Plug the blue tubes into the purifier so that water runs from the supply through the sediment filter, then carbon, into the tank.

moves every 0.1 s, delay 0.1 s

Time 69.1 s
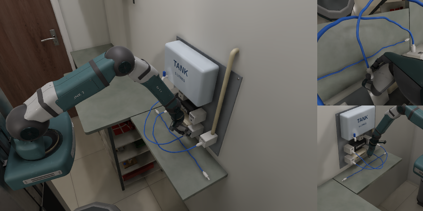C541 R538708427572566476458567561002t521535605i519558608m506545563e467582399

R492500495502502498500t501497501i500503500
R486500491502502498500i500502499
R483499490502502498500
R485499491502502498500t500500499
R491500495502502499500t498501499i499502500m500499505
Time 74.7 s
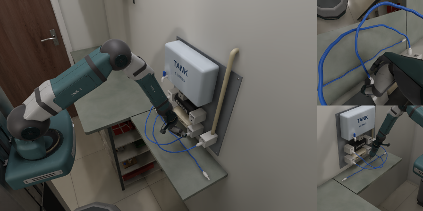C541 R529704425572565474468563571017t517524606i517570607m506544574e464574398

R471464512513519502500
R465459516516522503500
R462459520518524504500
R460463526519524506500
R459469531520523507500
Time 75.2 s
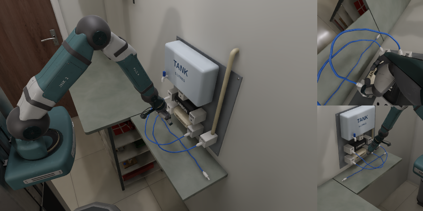C541 R510684434556577470498538593017t517524606i517570607m506544574e448556397

R459476536521522508500
R459483540522521509500
R460492543523521511500
R463501546523521513500
R467511548523521515500
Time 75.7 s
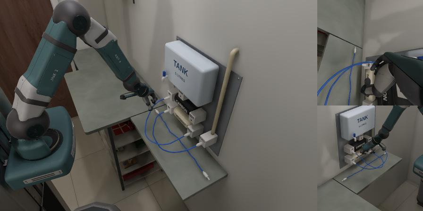C541 R489678455531594487532502595017t517524606i517570607m506544574e437550401

R471519548524521516500
R477529545524521516500
R484537542523521517500
R492544537522522518500
R499549533522522518500
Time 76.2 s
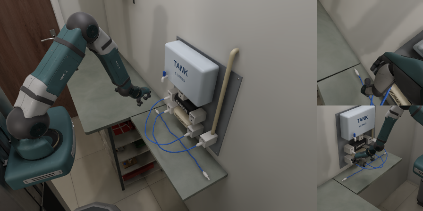C541 R478696481500597525572483567017t517524606i517569607m506544574e440566417

R508553529522522517500
R516554524521522517500
R524552519520522517500
R529546515519521515500
R529535511516517512500
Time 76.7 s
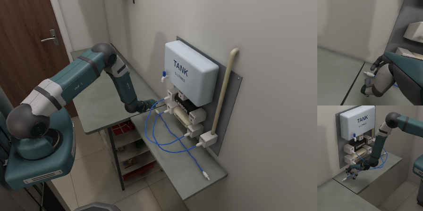C541 R486720493489582557594489533017t517524606i517569607m506544574e448598428

R525523508511513509500
R517511504506507505500
R508504500
hold
hold
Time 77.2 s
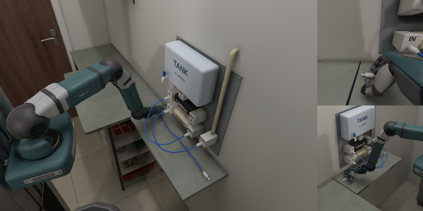C541 R492725496490574566598495520017t517524606i517569607m506544574e451608427

hold
hold
R508505504499500499500
R515510507499499498500
R512516506499500498500
R506517503
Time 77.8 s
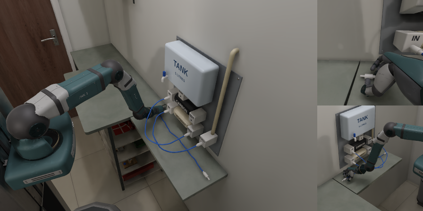C541 R496728498491575566598493521017t517524606i517569607m506544574e451614427

R502512500
hold
hold
Rt500505500i500495500
hold
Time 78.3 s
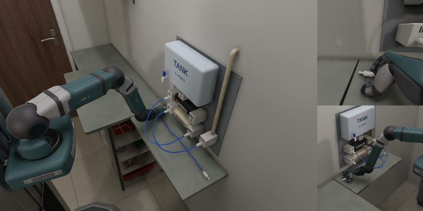C541 R497732498491575565598493521017t517524606i517569607m506544573e452617427

Ri501495500
Ri501495500
Rt500502500i501495500
Rt500502500i500495500
Rt500503500i500495500
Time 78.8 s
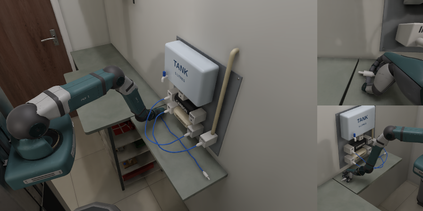C541 R497732498491575565598493521008t518530607i518561608m506543573e452617427

Rt500503500i499500500
Rt500503500i500501500
Rt500500499i500497499
Rt500502498i501494498m500500499
Rt500504497i501492496m500500497
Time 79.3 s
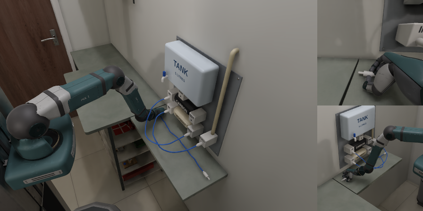C541 R497732498491575565598493521005t518532606i518560608m506543573e452617427

Ri501493497
R500500500500500500500t501505498m500500497
R500500500m500500497
Rt500505498m500500497
Rm500500497
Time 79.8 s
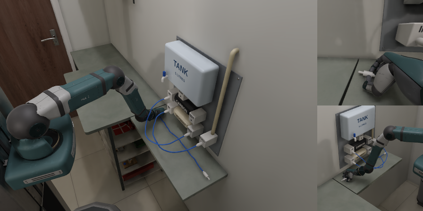C541 R497732498491575565598493521003t518533606i518558608m506543568e452617427

hold
Ri501494497m501500497
hold
hold
Rm500501498
Rt501509495i502490495m500501500
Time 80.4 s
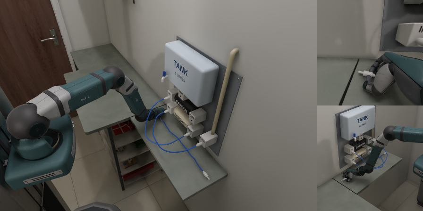C541 R497732498491575565598493521003t518533607i518558608m507544564e452617427

Rt501516491i503484491
Rt502521487i504480487
Rm500501500
R497497499501500501500t502523486i504480486m500501499
R489491495503502503500t502522487i504480487
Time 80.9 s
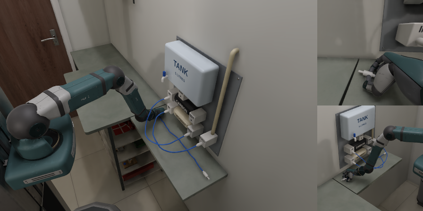C541 R497732498491575566598493521003t518534607i519557607m507545564e452616427

R478484491505503505500t502518489i503484490m500500498
R465476486505502507500t501514492i502487493m500500498
R457471481504502509500
R453468477503503511500t502516490i502485490
R453465475502503512500t503518489i499483489m500500501
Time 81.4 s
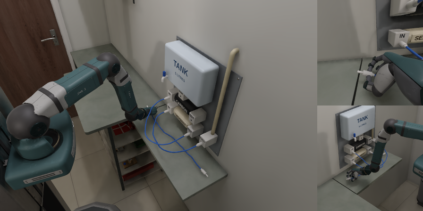C541 R476717488484568572599508515003t517534607i520557608m507545561e447598429

R456461472501504513500t504520487i500482487
R463458469501507515500t504522486i504480486
R472455466500511517500
R486453464500514518500
R503452463500518518500
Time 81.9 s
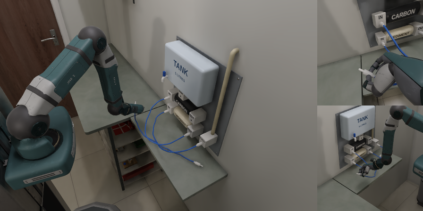C541 R463694470480561577594535497002t518534606i519557608m507545562e439570421

R518454464500522517500
R532459467500524516500
R543464472500525515500
R551468476500525514500
R555472479501524512500
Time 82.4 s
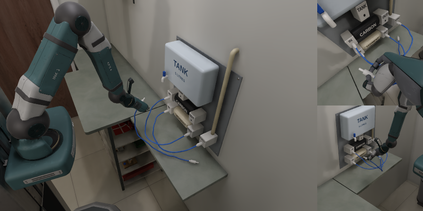C541 R480676457496557582574556464002t519534606i519557608m507545562e436549400

R558475481501523511500
R559478483502522510500
R558481486502521510500
R552485490502519509500
R540489494502516508500
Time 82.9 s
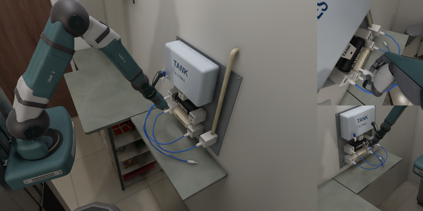C541 R512664450520556581541570441002t519534606i519557608m507545562e441548392

R526494496501512506500
R513497498
hold
hold
hold
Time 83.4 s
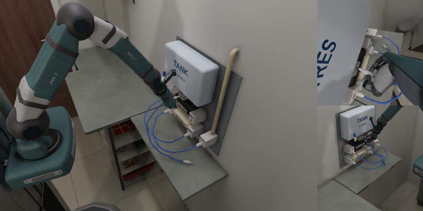C541 R517663449523556579533572439002t519534606i519557608m507545562e443549391

hold
hold
hold
hold
hold
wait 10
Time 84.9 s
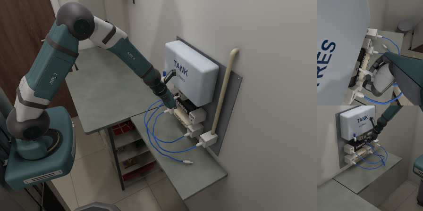C541 R517663449523556579534572439002t520534607i519557608m507545562e443549391

hold
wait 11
Rt500521487i505479485
hold
hold
hold
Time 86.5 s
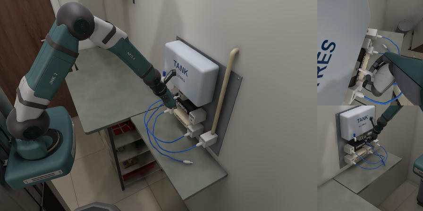C541 R517663449523556579534572439002t519534607i518557608m507545562e443549391

hold
hold
hold
hold
hold
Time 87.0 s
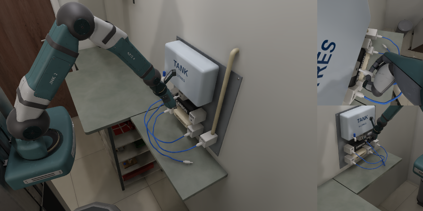C541 R517663449523556579534572439002t519534607i518557608m507545562e443549391

hold
hold
hold
hold
hold
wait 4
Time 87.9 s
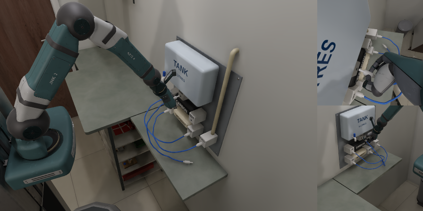C541 R517663449523556579534572439002t519534607i518557608m507545562e443549391

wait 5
R501501501
R501503503500500500500
R501504504
R501504504
hold
R500501500500500500500
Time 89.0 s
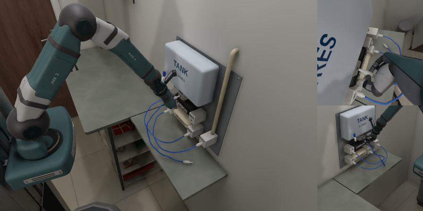C541 R517665451523556580534572439002t519534607i518557608m507545562e444550392

hold
hold
hold
hold
hold
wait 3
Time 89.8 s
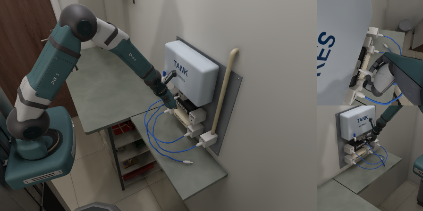C541 R517665450523556580534572439002t519534607i518557608m507545562e444550392

hold
hold
hold
hold
hold
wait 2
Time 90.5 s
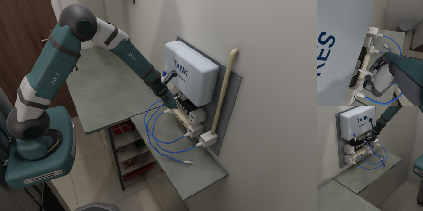C541 R517665450523556580534572439002t519534607i518557608m507545562e444550392

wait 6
R501500500
R502501500
R503501500
R503501501
R503500501
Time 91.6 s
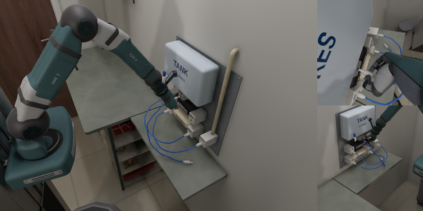C541 R518666451523556579534572439002t519534607i518557608m507545562e445551393

R503500502t500521486
R503499502
R503499501
R502500501
hold
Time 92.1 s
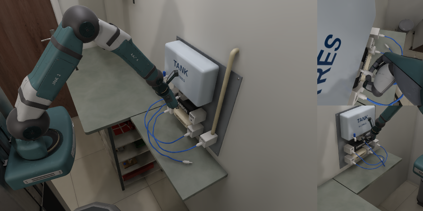C541 R520665451523556579534572439002t518534607i518557608m507545562e445552393

hold
hold
Rt500518489i504482487
R501499500t499514492i503485490
R501497499t499511494i503487492
R502494498500501500500t499510495i502489493
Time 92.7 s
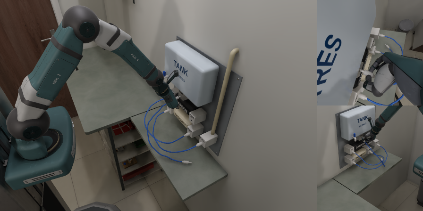C541 R520665451523556579533572439003t518534607i518557608m507545562e445551393

R503493498t499508495i502490494
R503493498t499507496
R502495499i502491495
Rt499506497
Ri502491495
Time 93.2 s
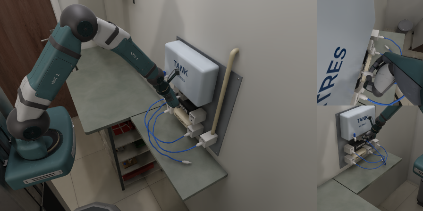C541 R520663450524556579533572439003t517534607i519558608m507545562e445550392

Rt500505497
hold
Ri501492495
Rt501507496i502490494m500500501
R501499501t502515492i504483489m500499502
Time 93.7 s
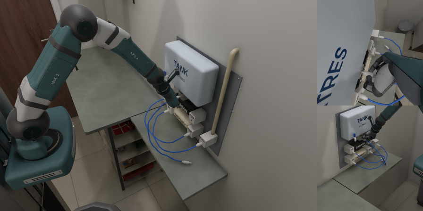C541 R521663450524556579533572439003t517534606i518558608m507545563e445550392

R502498501t503523486i505477483
R505498503t503523485i505476482
R508498504t503523485i506476481m500500499
R510498505
R510498506
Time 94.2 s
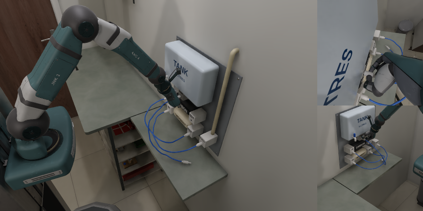C541 R522663451524557579532572439002t516535606i518558608m507544563e446551392

R511498506
R512498507t505523484i506476482
R510498506
hold
hold
R505498503t505520488i505478485m500501499
